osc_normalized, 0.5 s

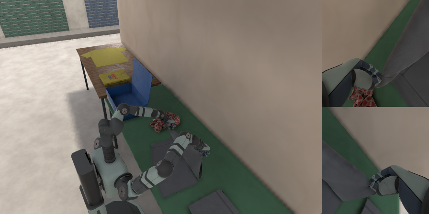R 587 -264 262, -1 -1 -100, 99 -12 0, 0, tips 15 40 102, 19 50 106, 3 46 104, -10 42 102. L 629 150 151, -1 1 -100, -99 11 1, 0, tips 14 -37 102, 17 -49 105, 3 -48 104, -10 -43 102. Base. Camera -162 -879 1330, 45 67 -59, 84 -55 2

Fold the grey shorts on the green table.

[0.282, 0.186, 0.001, 0.007, -0.001, 0.094, 1.00, 0.000, 0.000, 0.000, 0.000, 0.000, 0.000, 0.000, 0.000, 0.000, 0.000, 0.000, 0.000, 0.124, 0.195, 0.000, -0.004, -0.002, 0.096, 1.00, 0.000, 0.000, 0.000, 0.000, 0.000, 0.000, 0.000, 0.000, 0.000, 0.000, 0.000, 0.000, -0.193, 0.056, -0.100]
